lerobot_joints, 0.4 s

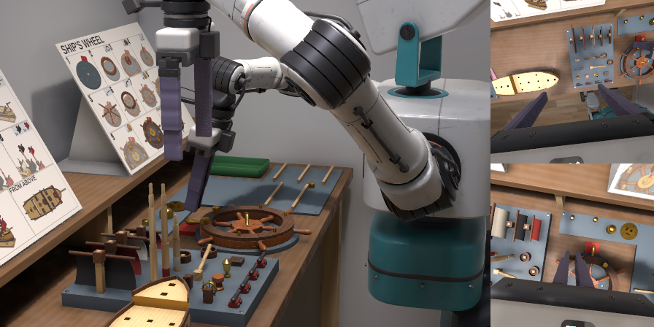R joints 100 17 -84 96 -94 94 -102, 484 -25 80, 26 0 -97, 0 -100 -1, 14. L joints 155 46 -121 90 132 -110 39, 380 290 289, 0 0 -100, 0 -100 0, 128. Torso joints 213. Base. Camera 1 1392 584, 25 -93 -27, -97 -26 -1
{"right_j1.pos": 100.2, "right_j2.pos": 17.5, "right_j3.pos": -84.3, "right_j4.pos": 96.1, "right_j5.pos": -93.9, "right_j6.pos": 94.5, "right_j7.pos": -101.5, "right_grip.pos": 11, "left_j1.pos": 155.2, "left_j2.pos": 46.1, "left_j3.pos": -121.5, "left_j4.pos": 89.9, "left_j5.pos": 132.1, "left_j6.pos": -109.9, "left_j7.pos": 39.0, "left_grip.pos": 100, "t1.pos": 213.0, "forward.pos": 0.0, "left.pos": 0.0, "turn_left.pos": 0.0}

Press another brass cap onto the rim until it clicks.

{"right_j1.pos": 100.4, "right_j2.pos": 16.2, "right_j3.pos": -83.1, "right_j4.pos": 110.5, "right_j5.pos": -90.8, "right_j6.pos": 96.8, "right_j7.pos": -85.4, "right_grip.pos": 0, "left_j1.pos": 155.2, "left_j2.pos": 46.1, "left_j3.pos": -121.5, "left_j4.pos": 89.9, "left_j5.pos": 132.0, "left_j6.pos": -109.9, "left_j7.pos": 39.0, "left_grip.pos": 100, "t1.pos": 213.0, "forward.pos": 0.0, "left.pos": 0.0, "turn_left.pos": 0.0}
